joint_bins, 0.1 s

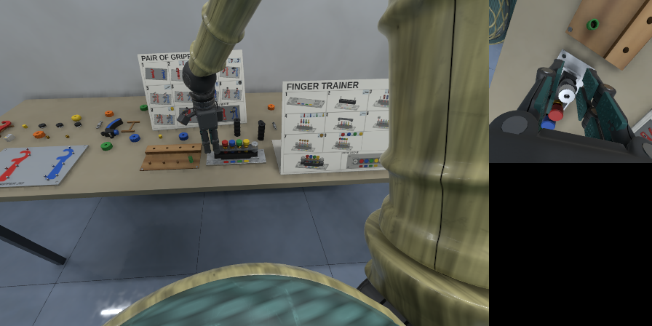R joints 152 1 20 114 -15 -40 117, 650 -61 80, 0 1 -100, 100 2 0, 30. Torso joints 423. Base. Head -17 46. Camera 127 -24 512, 66 -20 -72, -29 -96 0

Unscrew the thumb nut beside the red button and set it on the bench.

129 119 120 126 147 128 156 69 128 128 128 128 128 128
